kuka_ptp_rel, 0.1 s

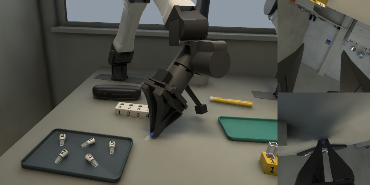R joints 44 30 95 45 133 76, 420 -73 814, 57 -41 -72, 58 81 0, 12. L joints -12 -46 166 -15 71 8, 353 300 917, 96 -13 -24, 7 97 -22, 75. Camera 841 -2 1083, -89 -25 -38, -27 96 2

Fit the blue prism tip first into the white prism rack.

R: PTP_REL {A1 0.00, A2 0.00, A3 -0.49, A4 1.14, A5 0.00, A6 0.03}
R: GRIP(1.7)
